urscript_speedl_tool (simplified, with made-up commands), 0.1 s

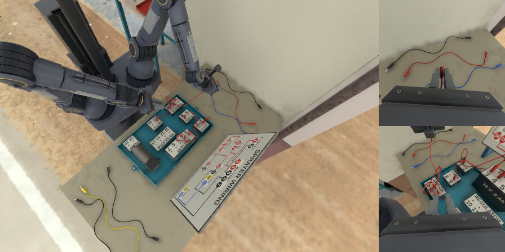R -97 808 437, 64 74 21, 30 0 -95, 17. L 202 833 563, 64 74 23, 34 0 -94, 10. Base. Camera 946, 5 93 38, 100 -5 0

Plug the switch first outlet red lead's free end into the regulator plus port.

right: speedl(in_tool([-0.002, 0.041, -0.072, -0.20, -0.31, 0.38]), a=5)
right: rq_move(194)
left: speedl(in_tool([0.058, 0.014, -0.122, 0.13, -0.42, -0.08]), a=5)
left: rq_move(255)
set_base([0.000, 0.000, 0.00])
